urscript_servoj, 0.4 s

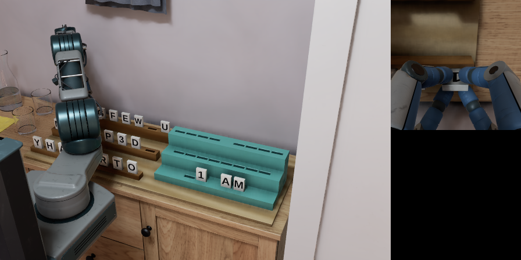R joints -16 -24 54 56 0 70 -5, 611 381 94, 0 0 -100, 70 71 0, 18, tips 0 -19 157, 18 0 158, 0 18 158, -18 0 158. Torso joints 582. Base. Camera -654 -722 917, 78 36 -51, 42 -91 -1
servoj([-0.2829, -0.4264, 0.9415, 0.9773, 0.0057, 1.2231, -0.0903])
rq_move(226)
set_thumb([0.000, -0.019, 0.157])
set_index([0.018, 0.000, 0.158])
set_middle([0.000, 0.018, 0.158])
set_ring([-0.018, 0.000, 0.158])
set_torso([0.582])
set_base([0.000, 0.000, 0.0000])

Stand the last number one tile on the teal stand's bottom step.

servoj([-0.2946, -0.4109, 0.9126, 0.9512, 0.0068, 1.2781, -0.0953])
rq_move(254)
set_thumb([0.000, -0.012, 0.154])
set_index([0.006, 0.000, 0.151])
set_middle([0.000, 0.007, 0.151])
set_ring([-0.006, 0.000, 0.151])
set_base([0.000, 0.000, -0.0001])
